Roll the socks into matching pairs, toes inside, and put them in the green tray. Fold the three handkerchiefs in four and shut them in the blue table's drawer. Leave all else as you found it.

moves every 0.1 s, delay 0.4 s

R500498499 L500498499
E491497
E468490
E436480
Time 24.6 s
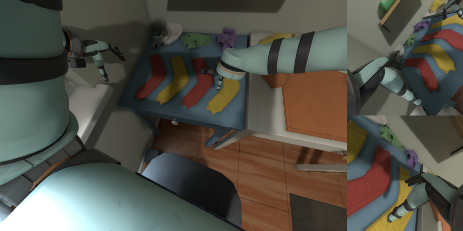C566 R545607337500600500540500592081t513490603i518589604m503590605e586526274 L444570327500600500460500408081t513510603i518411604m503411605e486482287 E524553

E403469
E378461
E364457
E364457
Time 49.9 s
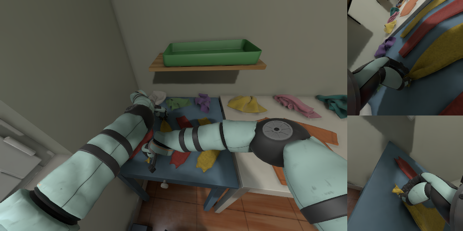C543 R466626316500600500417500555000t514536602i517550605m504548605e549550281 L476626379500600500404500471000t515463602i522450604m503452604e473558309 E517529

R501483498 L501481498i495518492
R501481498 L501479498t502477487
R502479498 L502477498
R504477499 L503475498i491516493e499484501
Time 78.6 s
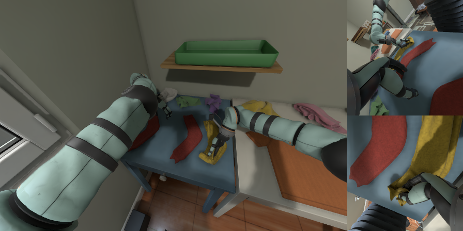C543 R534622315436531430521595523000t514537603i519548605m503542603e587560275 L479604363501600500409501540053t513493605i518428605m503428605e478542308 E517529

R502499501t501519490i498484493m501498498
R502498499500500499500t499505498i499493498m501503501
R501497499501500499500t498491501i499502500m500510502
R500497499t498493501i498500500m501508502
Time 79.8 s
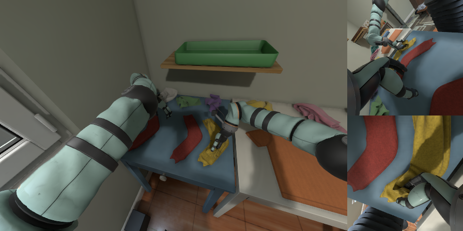C543 R538621319436534431524594525016t512525605i517554605m504552605e585559276 L479604363501600500409501540053t513493605i518428605m503428605e478542308 E517529

R508493507503500497500t500496500i499503500m499507500
R505491503505500496500t500496500i500503500m499505500
R503487501508500493500t500495500i500504500m499504500
R501484499511500490500m500498501
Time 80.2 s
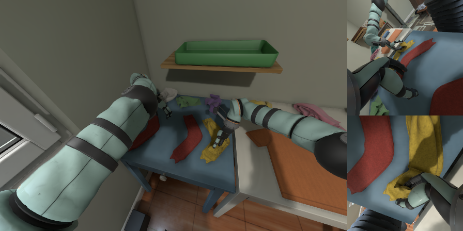C543 R542619323437538432526593528028t513521605i518559605m504564605e582557277 L479604363501600500409501540053t513493605i518428605m503428605e478542308 E517529

R500482498513500488500t500495500i500505500
R500482499513500488500t500496500
R500485499511500490500t500496500i500504500m500499500
R499490498507500493500i500502500
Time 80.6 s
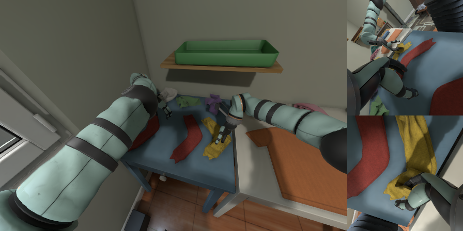C543 R544615326441549436534587536037t512517605i518562605m503570605e587551275 L479604363501600500409501540053t513493605i518428605m503428605e478541307 E517529

R500494498504500497500m500501500
R500497499501499499500
hold
hold
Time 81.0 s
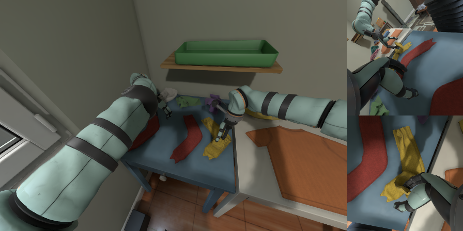C543 R544610326450569447547572550042t512512605i518567605m503567606e592542274 L479604363501600500409501540053t513493605i518428605m503428605e478542308 E517529

hold
hold
R499499498
hold
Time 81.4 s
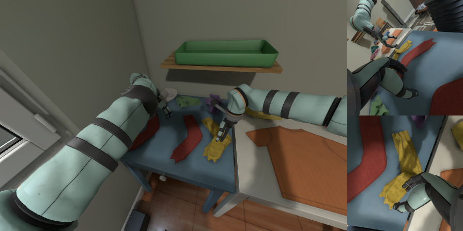C543 R544609326452571448548571552044t512511605i518567605m503568606e591541273 L479604363501600500409501540053t513493605i518428605m503428605e478542307 E517529

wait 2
R498498497502500499500
R496499495504500497500m500499500
R494499493507500494500
R491500491509500491500t500501500i500499500
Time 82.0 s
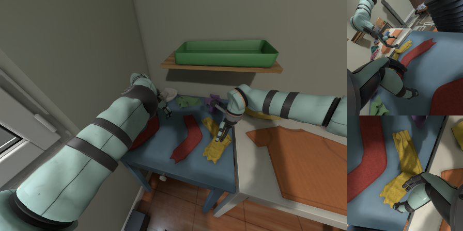C543 R544609326452571448548571552044t512511605i518567605m503568606e591541273 L479604363501600500409501540053t513493605i518428605m503428605e478542307 E517529

R489500489511500489500
R488501488512500488500
R488501488513500488500i500499500m500499500
R489502489514500488500
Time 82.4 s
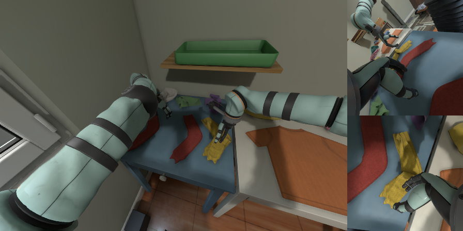C543 R542610324457578454552563557044t512511605i518567605m503567606e592538273 L479604363501600500409501540053t513493605i518428605m503428605e478541307 E517529

R490503490513500488500
R491504490512500489500
R493507491512500489500
R494510492512500488500
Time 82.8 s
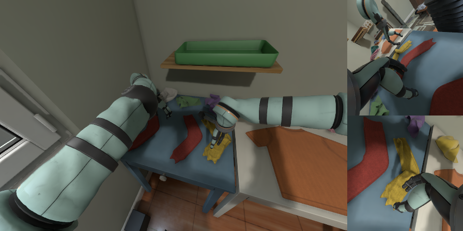C543 R538611321470590468561544566042t512512605i518567605m503567606e590534273 L479604363501600500409501540053t513493605i518428605m503428605e478542307 E517529

R494512493512500488500
R494512493512500489500
R495510494510500491500
R497507496507500494500
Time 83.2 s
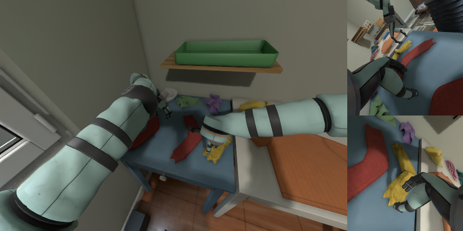C543 R535614317487598486567519572042t512512605i518566605m503566606e583530275 L479604363501600500409501540053t513493605i518428605m503428605e478542308 E517529

R499503497503500497500
R500500498501500499500
hold
hold
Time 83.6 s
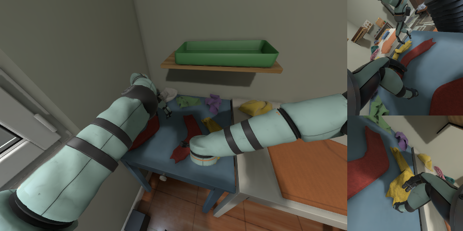C543 R533620315504600505568494573042t512512605i518566605m503566606e570531279 L479604363501600500409501540053t513493605i518428605m503428605e478542307 E517529

hold
hold
R501498499
R501498500
hold
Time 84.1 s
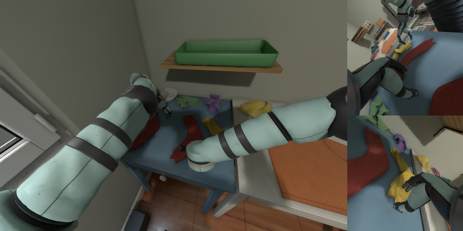C543 R533621315506600507568491573042t512512605i518566605m503566606e569531279 L479604363501600500409501540053t513493605i518428605m503428605e478542308 E517529

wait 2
R502502498
R503505498
R503507498
R503508498
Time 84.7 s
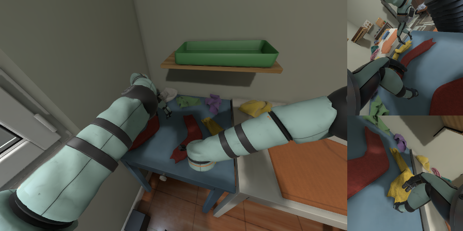C543 R533621315506600506568491573042t512512605i518566605m503566606e569531279 L479604363501600500409501540053t513493605i518428605m503428605e478542308 E517529

R503507499
R501505499
R500503499
R500502499
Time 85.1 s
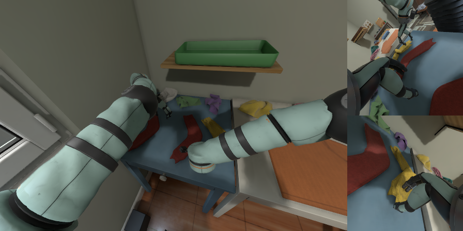C543 R534624315506600506567491573042t512512605i518566605m503566606e569533280 L479604363501600500409501540053t513493605i518428605m503428605e478542308 E517529

Rt501500500
R501502499
hold
hold
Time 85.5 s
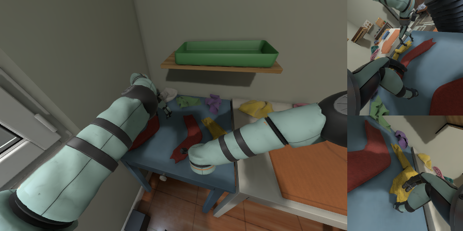C543 R534626315506600507568491573041t512513604i518566605m503566606e569535280 L479604363501600500409501540053t513493605i518428605m503428605e478542308 E517529

R501502499501500499500t501502500i500498500m500498500
R502502500t501509499i500494499m500496499
R502502501501500498500t502521496i499487498m500493498
R502502501t503533491i499480495m500489497
R502501501501500499500t503531490i499481495m500489497
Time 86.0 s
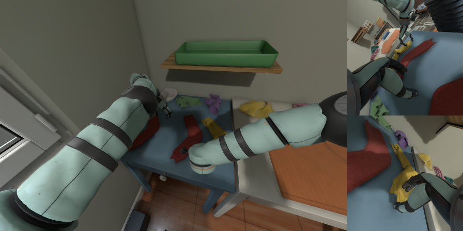C543 R534626315506600507568491573041t512512604i518566605m503566605e569535280 L479604363501600500409501540053t513493605i518428605m503428605e478542308 E517529

R501499500501500499500t502521492i500485495m500490498e500506501
R501499499502500499500t501510496i500490497
Rt501506498i500491498m500496500
R501499500501500499500t500503500i500492499m500497501
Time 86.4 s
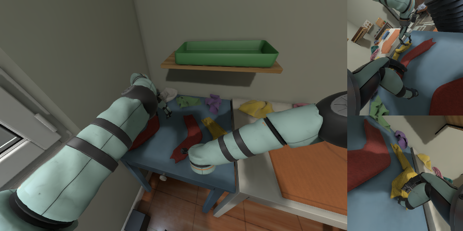C543 R535626316507599507567490573004t514536599i517551603m503555603e569535280 L479604363501600500409501540053t513493605i518428605m503428605e478542308 E517529

R502500500t500502500i500493499
R502500500t500502500
R502500500501500499500i500495499m500498500
R502500501t500503500
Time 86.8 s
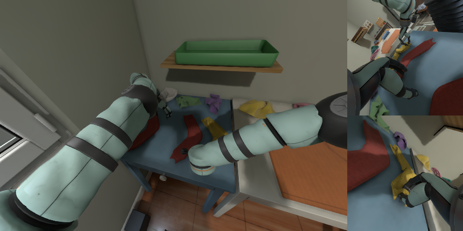C543 R535626316509599510567487573002t514536600i517551604m503551603e568536280 L479604363501600500409501540053t513493605i518428605m503428605e478541308 E517529

Rt500506498i500494498m500498500
R502500500501500499500t501515494i499489495m501495498
R503500501t502520490i499485493m501493497
R502500501501500499500t502522489i499483493m501493497
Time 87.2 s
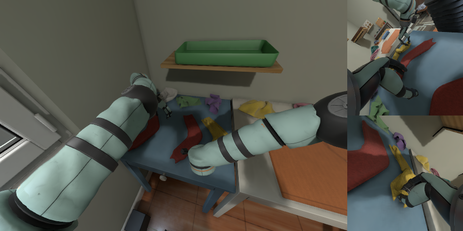C543 R536626317510599511567486573003t514534602i518549604m503549603e568535280 L479604363501600500409501540053t513493605i518428605m503428605e478542308 E517529

R502500500i499483492m500493497
R502500500501500499500t503522488i499482492
R502500501t502523488m500492497
Ri493486494
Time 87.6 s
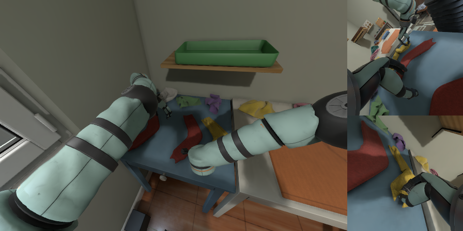C543 R537626317511599512567484573000t514535602i517549604m504547603e568535280 L479604363501600500409501540053t513493605i518428605m503428605e478542308 E517529

Rt502523488m500492497
Ri493486493
Rt502524487m500491496
Rt501525487i492486493
